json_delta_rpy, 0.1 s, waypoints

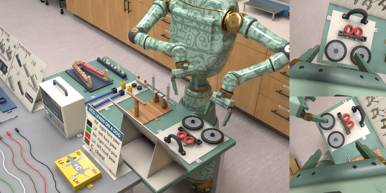R 331 158 200, 16 41 -90, 93 -37 0, 110. L 348 362 131, 44 -5 -90, -12 -99 0, 110. Base. Camera 1557 1097 1202, -58 -59 -56, -71 71 -2

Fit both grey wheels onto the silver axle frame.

{"right": {"position": {"x": 0.0, "y": 0.7, "z": -10.4}, "rotation": {"roll": 0.0, "pitch": 0.1, "yaw": 0.0}}, "left": {"position": {"x": -0.4, "y": -0.3, "z": -10.0}, "rotation": {"roll": 0.6, "pitch": -0.4, "yaw": -0.5}}, "base": {"forward": 0.3, "left": -0.1, "turn_left": 0.0}}
